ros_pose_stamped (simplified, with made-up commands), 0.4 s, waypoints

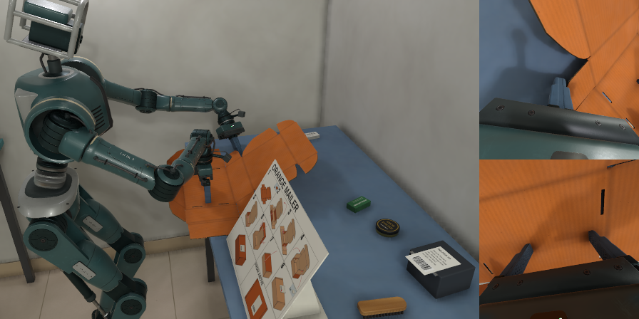R 450 -32 795, 1 0 -100, -2 -100 0, 109. L 624 211 809, 25 -59 -77, -84 -52 13, 0. Base. Camera 299 -1402 1649, 17 87 -47, 98 -21 -2
right_pose: {position: {x: 0.4496, y: -0.0319, z: 0.7948}, orientation: {x: -1.000, y: 0.009, z: -0.007, w: 0.000}}
right_gripper: {position: 0.1095}
left_pose: {position: {x: 0.6241, y: 0.2109, z: 0.8088}, orientation: {x: 0.832, y: -0.437, z: 0.264, w: 0.217}}
left_gripper: {position: 0.0000}
base: {forward: 0.0000, left: 0.0000, turn_left: 0.000}

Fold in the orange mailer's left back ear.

right_pose: {position: {x: 0.4458, y: -0.0339, z: 0.7819}, orientation: {x: -1.000, y: 0.005, z: -0.001, w: 0.003}}
right_gripper: {position: 0.1100}
left_pose: {position: {x: 0.5804, y: 0.2068, z: 0.8180}, orientation: {x: 0.828, y: -0.446, z: 0.242, w: 0.237}}
